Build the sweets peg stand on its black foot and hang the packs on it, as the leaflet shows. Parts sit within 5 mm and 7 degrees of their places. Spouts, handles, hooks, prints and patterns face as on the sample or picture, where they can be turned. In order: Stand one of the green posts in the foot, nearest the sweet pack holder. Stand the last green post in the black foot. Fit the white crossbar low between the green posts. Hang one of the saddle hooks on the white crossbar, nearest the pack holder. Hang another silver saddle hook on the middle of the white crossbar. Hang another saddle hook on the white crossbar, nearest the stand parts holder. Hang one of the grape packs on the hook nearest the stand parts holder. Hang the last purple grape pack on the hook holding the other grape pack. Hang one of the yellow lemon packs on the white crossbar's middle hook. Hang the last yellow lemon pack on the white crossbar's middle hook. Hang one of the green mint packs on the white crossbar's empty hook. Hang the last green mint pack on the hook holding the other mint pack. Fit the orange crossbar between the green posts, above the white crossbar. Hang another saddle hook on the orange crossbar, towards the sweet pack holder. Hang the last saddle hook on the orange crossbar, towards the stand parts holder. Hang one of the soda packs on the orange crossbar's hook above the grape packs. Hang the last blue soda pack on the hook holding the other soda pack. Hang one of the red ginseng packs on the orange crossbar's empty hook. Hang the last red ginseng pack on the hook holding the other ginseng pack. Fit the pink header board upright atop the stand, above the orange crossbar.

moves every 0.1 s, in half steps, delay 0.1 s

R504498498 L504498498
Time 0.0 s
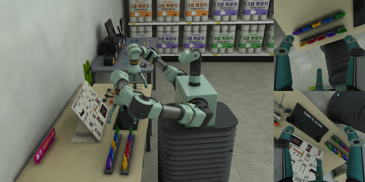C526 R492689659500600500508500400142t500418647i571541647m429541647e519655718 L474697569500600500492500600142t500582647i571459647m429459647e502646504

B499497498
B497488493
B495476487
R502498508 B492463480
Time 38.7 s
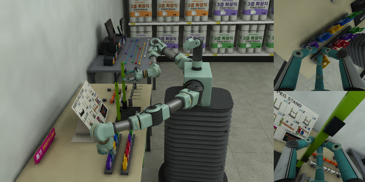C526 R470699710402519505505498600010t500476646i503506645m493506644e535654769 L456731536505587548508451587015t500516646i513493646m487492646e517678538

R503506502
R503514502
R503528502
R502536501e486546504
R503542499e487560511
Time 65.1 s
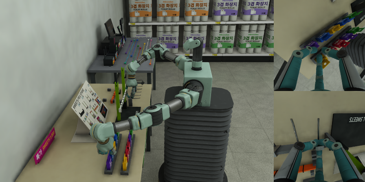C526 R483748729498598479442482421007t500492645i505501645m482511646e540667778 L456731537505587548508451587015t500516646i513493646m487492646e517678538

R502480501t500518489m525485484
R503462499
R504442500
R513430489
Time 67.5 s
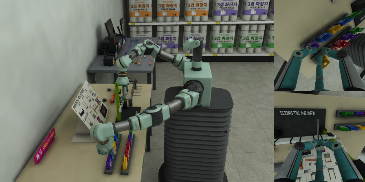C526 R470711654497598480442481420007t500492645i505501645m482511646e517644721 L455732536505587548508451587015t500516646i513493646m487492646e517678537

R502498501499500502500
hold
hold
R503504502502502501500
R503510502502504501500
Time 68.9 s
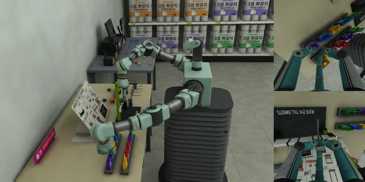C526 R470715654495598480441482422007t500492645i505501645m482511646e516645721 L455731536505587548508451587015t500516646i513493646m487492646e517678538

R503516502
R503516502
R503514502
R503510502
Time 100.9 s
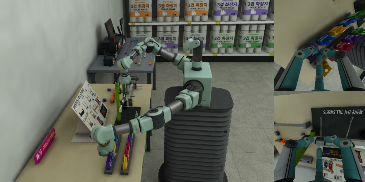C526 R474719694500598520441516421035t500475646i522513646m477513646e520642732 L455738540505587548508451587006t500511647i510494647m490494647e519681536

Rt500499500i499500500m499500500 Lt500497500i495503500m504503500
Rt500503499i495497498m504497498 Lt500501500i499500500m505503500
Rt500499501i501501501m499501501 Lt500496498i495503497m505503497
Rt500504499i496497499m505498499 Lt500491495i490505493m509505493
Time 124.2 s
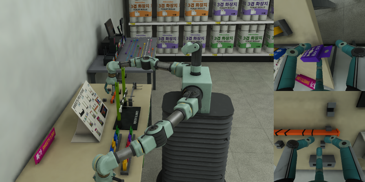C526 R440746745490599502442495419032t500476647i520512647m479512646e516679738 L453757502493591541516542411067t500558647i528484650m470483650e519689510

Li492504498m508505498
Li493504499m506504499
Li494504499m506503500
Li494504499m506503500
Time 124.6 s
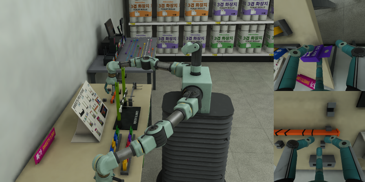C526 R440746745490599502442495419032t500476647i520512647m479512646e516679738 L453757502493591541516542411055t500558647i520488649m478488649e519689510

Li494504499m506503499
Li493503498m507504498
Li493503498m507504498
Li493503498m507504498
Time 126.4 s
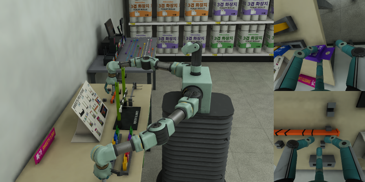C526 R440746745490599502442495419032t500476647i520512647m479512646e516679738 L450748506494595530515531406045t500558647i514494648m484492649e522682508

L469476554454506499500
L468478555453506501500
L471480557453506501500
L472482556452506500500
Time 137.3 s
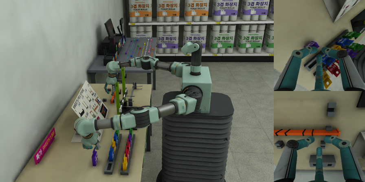C526 R440746745490599502442495419032t500476647i520512647m479512646e516679739 L433733551505587549509451587016t500516647i514493646m486492646e501675529

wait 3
L506496501
L508496502
hold
hold
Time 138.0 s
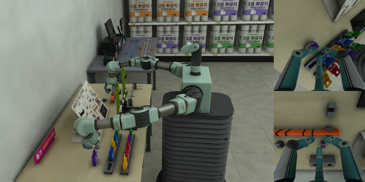C526 R440746745490599501442495419032t500476647i520512647m479512646e516679739 L433733551505587548509451587016t500516647i514493646m486492646e501675529

hold
hold
L504504509
L504510514
L502524520500498500500
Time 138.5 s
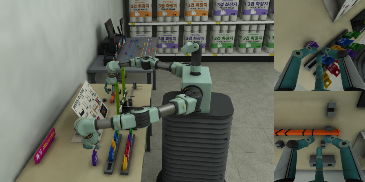C526 R440746745490599501442495419032t500476647i520512647m479512646e516679739 L433733551505587548509451587016t500516647i514493646m486492646e501675529

L501530522
L503532518
L505526512
L504516505
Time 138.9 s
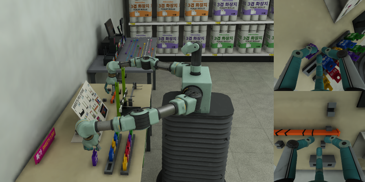C526 R440746745490599501442495419032t500476647i520512647m479512646e516679739 L433739554505587549508451587016t500516647i514493646m486492646e501678529

hold
L504500500
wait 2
Li497501500m503502500
hold
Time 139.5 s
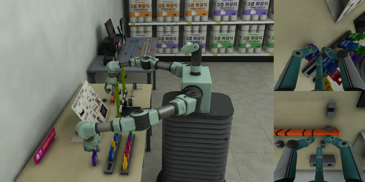C526 R440746745490599501442495419032t500476647i520512647m479512646e516679739 L433740554505587549508451587016t500516647i514493646m486492646e501679529

Lm503502500
Li496502499m504502499
Li496502499m504503499
Li496502499m505503499
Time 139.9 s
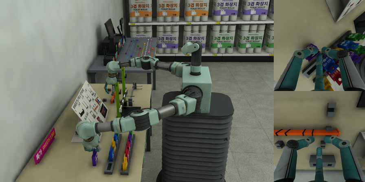C526 R440746745490599501442495419032t500476647i520512647m479512646e516679739 L433740554505587549508451587009t500516647i509495646m491495646e501679529

Li496502499m505503499
Li496503499m505503498
Lm507503497
Li495502498m507503496
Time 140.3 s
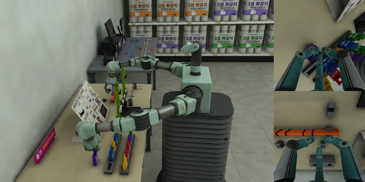C526 R440746745490599501442495419032t500476647i520512647m479512646e516679739 L433740554505587549508451587005t500516647i508497646m493497646e501679529

Li493501497m508501496
Li491500496m508500496
Li491499496m509500496
hold
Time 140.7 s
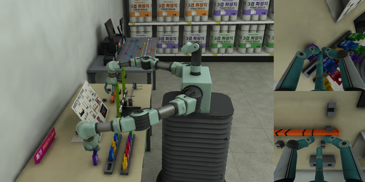C526 R440746745490599501442495419032t500476647i520512647m479512646e516679739 L433740554505587549508451587004t500516647i508497646m494497645e501679529

L503490502
L503480502
L504462505
L507442511
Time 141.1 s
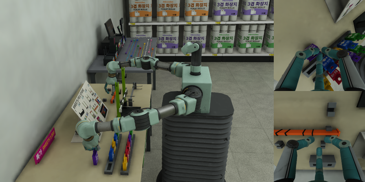C526 R440746745490599501442495419032t500476647i520512647m479512646e516679739 L433738554504587549508451587005t500516647i508496646m494497646e501678529

L516428532497500501500
L528422560
L541424586496500500500
L549426600e518452489
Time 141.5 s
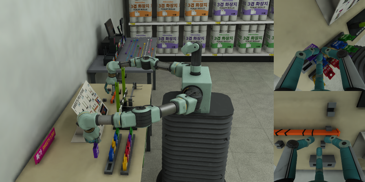C526 R440746745490599501442495419032t500476647i520512647m479512646e516679739 L436726562504588547508452588005t500516647i508496646m494497646e504671525

L556428606
L565432604497500501500
L573436602
L581440600497500501500
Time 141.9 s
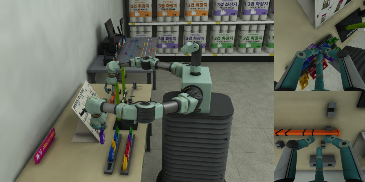C526 R440746746490599501442495419032t500476647i520512647m479512646e516679739 L445715579504589545509454589005t500516647i508496646m494497646e508663523

L587446597498500499500
L593452595498500499500
L598460591498500499500
L600468590498500499500
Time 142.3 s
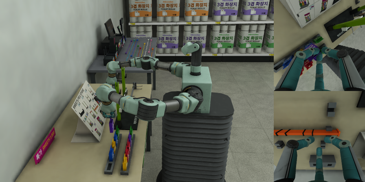C526 R440746746490599501442495419032t500476647i520512647m479512646e516679739 L460708595504590544508456589005t500516647i508496646m494497646e510659522

L603476589498500499500
L605486590498500499500e490478522
L603494594e484474532
L599502596498500499500e475476543
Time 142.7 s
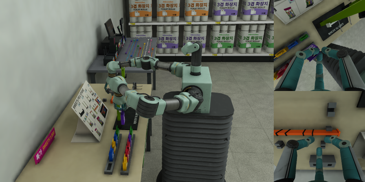C526 R440746746490599501442495419032t500476647i520512647m479512646e516679739 L476705611504590543508457590005t500516647i508496646m494497646e509655525

L593510602e464480558
L586516607498500499500
L576522613
L567528617499500502500
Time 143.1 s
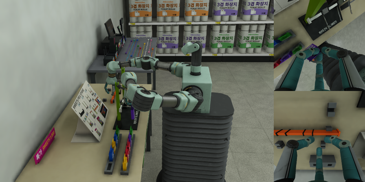C526 R440746746490599501442495419032t500476647i520512647m479512646e516679739 L490707629504591542508458591005t500516647i508496646m494497646e503651535

L556530620
L544532624500500500500
L533534627498500499500
L523534629
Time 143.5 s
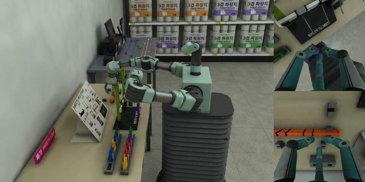C526 R440746746490599501442495419032t500476647i520512647m479512646e516679739 L497712646504591541508459591005t500516647i508496646m494497646e496650550

L513534630e469510642
L506534630e478514638
L499534629
L495532629
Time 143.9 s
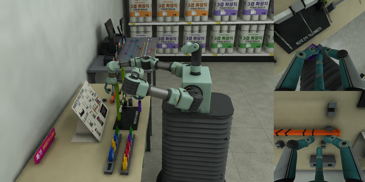C526 R440746746490599501442495419032t500476647i520512647m479512646e516679739 L499719671504592540508460591005t500516647i508496646m494497646e489652579

L489528623499500502500
L486526612
L486520591
L491514564
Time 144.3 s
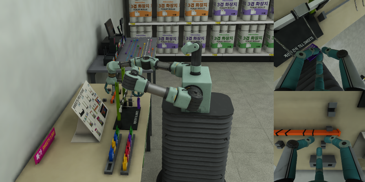C526 R440746746490599501442495419032t500476647i520512647m479512646e516679739 L496724691504592539509461592005t500516647i508496646m494497646e490656599

L494506538
hold
hold
hold
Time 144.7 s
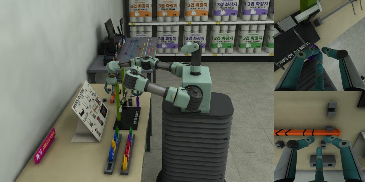C526 R440746746490599501442495419032t500476647i520512647m479512646e516679739 L495726696504592539509461592005t500516647i508496646m494497646e490658604

hold
hold
hold
L500496496
hold
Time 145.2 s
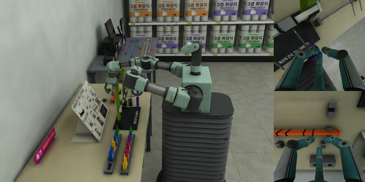C526 R440746746490599501442495419032t500476647i520512647m479512646e516679739 L495726696504592539509461591005t500516647i508496646m494497646e490658604

hold
L500498496
hold
hold
hold
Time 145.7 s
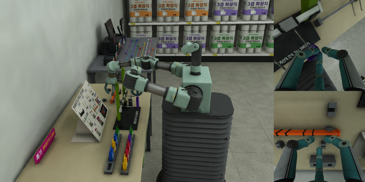C526 R440746746490599501442495419032t500476647i520512647m479512646e516679739 L495726696504592539509461591005t500516647i508496646m494497646e490658603

L498496499505502503500
L494496499510504503500
L487496499511506504500
L479498500510506503500
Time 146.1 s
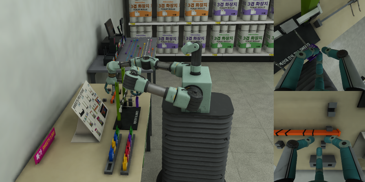C526 R440746746490599501442495419032t500476647i520512647m479512646e516679739 L494725696503590543511457590005t500516647i508496646m494497646e489659601

L477500500
L474500501503502502500
L477502500
L479504500
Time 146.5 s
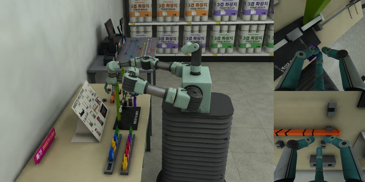C526 R440746746490599501442495419032t500476647i520512647m479512646e516679739 L489726697503589545513455588005t500516647i508496646m494497646e489661600

L485508498
L489510498
hold
hold
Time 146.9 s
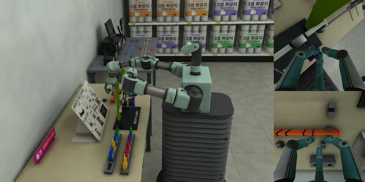C526 R440746746490599501442495419032t500476647i520512647m479512646e516679739 L487727697503589545513455588004t500516647i507496646m494498645e488663601

Lm509499496
hold
Li494500497m508498497
hold
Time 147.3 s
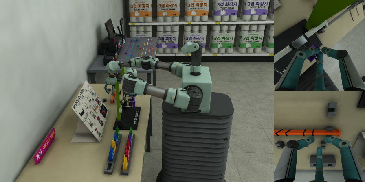C526 R440746746490599501442495419032t500476647i520512647m479512646e516679739 L487727697503589545513455588004t500516647i507496646m494499645e488663601

Lm505498498
hold
hold
hold
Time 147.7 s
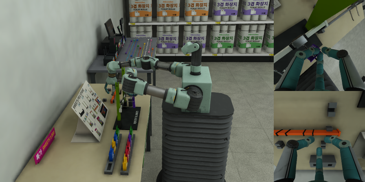C526 R440746746490599501442495419032t500476647i520512647m479512646e516679739 L487727697503589545513455588004t500516647i508497645m494499645e488663601

Le494530499
Le489554498
Le487574495
Le489578496
